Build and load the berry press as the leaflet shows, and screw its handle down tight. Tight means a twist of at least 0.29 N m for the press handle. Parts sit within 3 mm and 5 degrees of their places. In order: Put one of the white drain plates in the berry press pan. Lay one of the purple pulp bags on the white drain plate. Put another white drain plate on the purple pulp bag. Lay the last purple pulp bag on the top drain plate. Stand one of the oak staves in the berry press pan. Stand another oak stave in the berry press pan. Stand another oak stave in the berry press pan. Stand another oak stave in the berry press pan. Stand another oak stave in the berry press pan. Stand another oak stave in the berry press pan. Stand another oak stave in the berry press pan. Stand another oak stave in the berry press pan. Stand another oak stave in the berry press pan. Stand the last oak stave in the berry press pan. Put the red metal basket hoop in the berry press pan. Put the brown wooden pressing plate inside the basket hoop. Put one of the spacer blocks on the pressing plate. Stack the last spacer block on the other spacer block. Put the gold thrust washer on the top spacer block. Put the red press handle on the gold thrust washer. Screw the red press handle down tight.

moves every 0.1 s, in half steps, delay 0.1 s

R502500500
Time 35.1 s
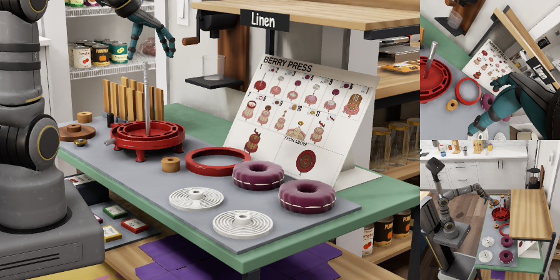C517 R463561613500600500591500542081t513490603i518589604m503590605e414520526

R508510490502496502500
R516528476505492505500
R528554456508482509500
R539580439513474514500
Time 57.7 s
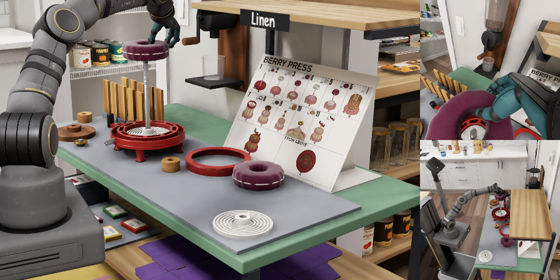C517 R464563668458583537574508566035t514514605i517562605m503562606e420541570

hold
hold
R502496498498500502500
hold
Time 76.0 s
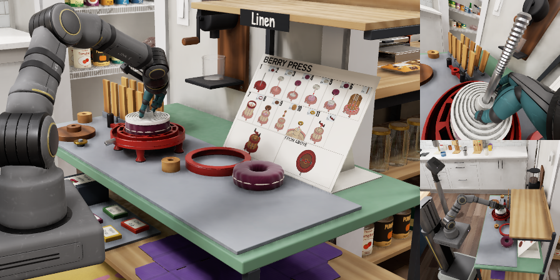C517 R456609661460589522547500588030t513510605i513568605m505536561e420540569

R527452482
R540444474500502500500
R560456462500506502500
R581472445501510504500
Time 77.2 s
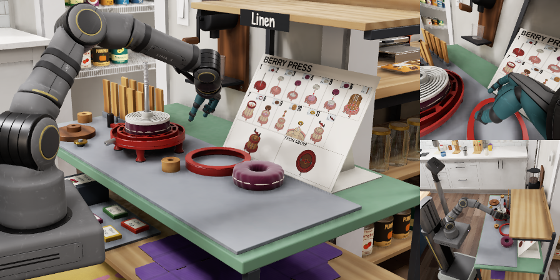C517 R497607634458586530564504577030t513510605i513568605m505536562e436541564

R613532420501514506500
R613532420501514506500e570546494
R610534419501512504500
R610534419501512504500
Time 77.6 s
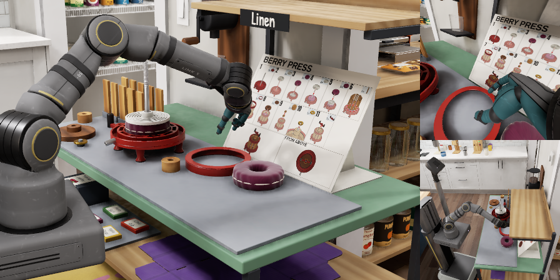C517 R515612621457584534569507572030t513510605i513568605m505536562e448548563

R607534422501510504500
R600532427501510504500
R584528439501508504500
R564520455
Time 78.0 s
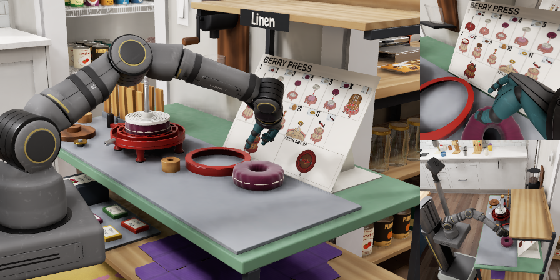C517 R532617609457583536573508568030t513510605i513568605m505536562e460558558

R541514469500504502500
hold
R507502495500502500500
hold
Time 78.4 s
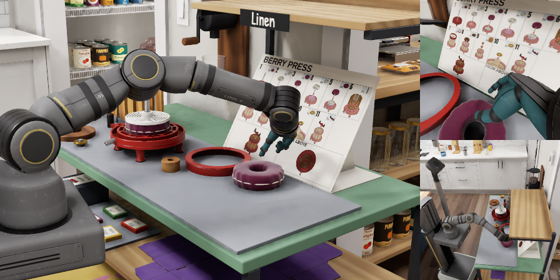C517 R537619605457582537574509567030t513510605i513568605m505536562e464562556

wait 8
Ri500501500m500500501
Rt500495501i501506501m500501510
Rt500488501i502512501m499510528
Rt500483499i504517499m498534539
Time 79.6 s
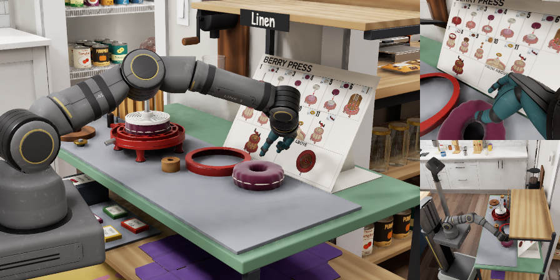C517 R537619606457583537574509567035t513507605i513573606m505536569e464562556

Rt500485498i504513498m499550531
Ri503508498m500537515
Rm500521501
Rm500510499
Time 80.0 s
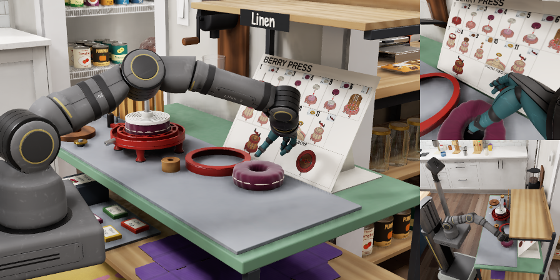C517 R537619606457583537574509567081t513491604i518588604m504582606e464562556

hold
hold
hold
R498514500t500507501i500495501m500497500
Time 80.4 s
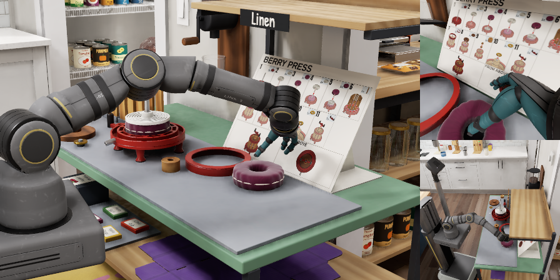C517 R537619606457583537574509567081t513490603i518589604m504589605e464562556

R496528501t500512501i500489501m500491500
R496542501t500515501i500486501m500487500
R498544500t500505500i500490500m500488500
R500542498t500505500i500496500m500495500
